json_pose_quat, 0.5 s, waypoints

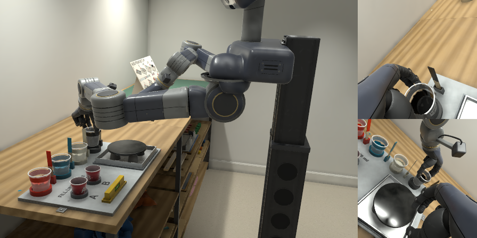R 395 -79 172, 0 0 -100, 99 11 0, 33, tips 15 23 125, 24 71 126, 7 70 125, -10 40 66, -21 39 59. L 615 -69 98, -13 -18 -97, -82 57 0, 51, tips 15 -13 124, 23 -79 125, 6 -79 125, -11 -43 56, -22 -42 51. Base. Camera 6 1075 538, 21 -93 -29, -97 -23 4
{"right": {"position": [0.395, -0.079, 0.172], "rotation": [0.000, 0.666, 0.746, 0.003], "gripper": 0.033, "thumb": [0.015, 0.023, 0.125], "index": [0.024, 0.071, 0.126], "middle": [0.007, 0.070, 0.125], "ring": [-0.010, 0.040, 0.066], "little": [-0.021, 0.039, 0.059]}, "left": {"position": [0.615, -0.069, 0.098], "rotation": [0.101, 0.458, -0.882, 0.051], "gripper": 0.051, "thumb": [0.015, -0.013, 0.124], "index": [0.023, -0.079, 0.125], "middle": [0.006, -0.079, 0.125], "ring": [-0.011, -0.043, 0.056], "little": [-0.022, -0.042, 0.051]}, "base": [0.000, 0.000, 0.000]}

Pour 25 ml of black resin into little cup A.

{"right": {"position": [0.396, -0.079, 0.172], "middle": [0.006, 0.070, 0.125]}, "left": {"position": [0.615, -0.066, 0.088], "rotation": [0.103, 0.458, -0.881, 0.054], "gripper": 0.036, "thumb": [0.015, -0.024, 0.123], "index": [0.023, -0.074, 0.125], "middle": [0.007, -0.073, 0.124], "ring": [-0.011, -0.043, 0.055], "little": [-0.021, -0.041, 0.052]}}
